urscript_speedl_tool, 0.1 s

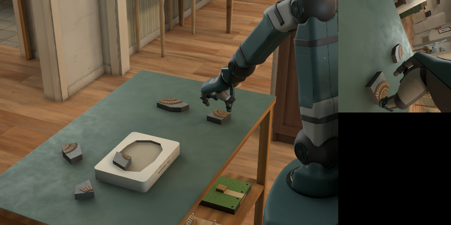R 138 828 1588, 23 91 36, -84 0 54, 41, tips 15 9 125, 15 85 126, 6 44 74. Base. Camera 882, -1 47 88, 100 2 0

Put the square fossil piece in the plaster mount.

speedl(in_tool([0.010, -0.008, 0.063, 0.00, 0.01, 0.05]), a=5)
rq_move(146)
set_thumb([0.000, 0.000, 0.000])
set_index([0.000, 0.000, 0.000])
set_middle([0.000, 0.000, 0.000])
set_base([0.000, 0.000, 0.00])
